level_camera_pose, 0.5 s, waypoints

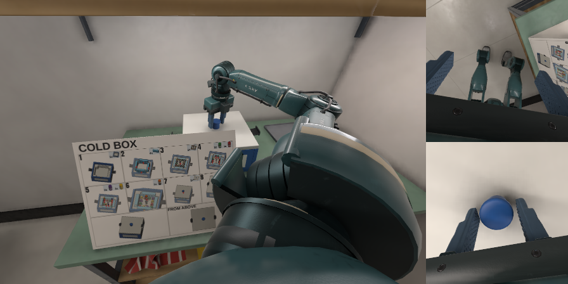R 14 341 572, -9 99 14, 79 -1 62, 50. L -430 119 51, 0 100 0, 51 0 86, 110. Base. Head -59 38. Camera 1309, 0 61 79, 100 0 0
R504585393491599514579499562050 L392530263500600500551500586110 B500500500 E500500

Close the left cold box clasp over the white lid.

R501579393491598515579498562050 B501500500
